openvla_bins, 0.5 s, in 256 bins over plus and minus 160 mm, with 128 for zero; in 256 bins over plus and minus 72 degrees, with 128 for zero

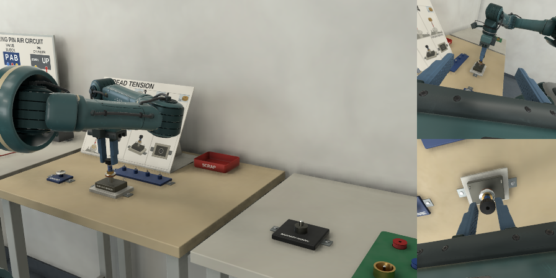R -295 60 1455, 2 96 27, 86 12 -50, 32. L -598 -110 1541, 93 16 -33, -36 21 -91, 110. Base. Camera 574, -1 -96 -29

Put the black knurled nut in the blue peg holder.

128 128 128 130 204 149 73 128 128 128 128 128 128 255 128 128 128
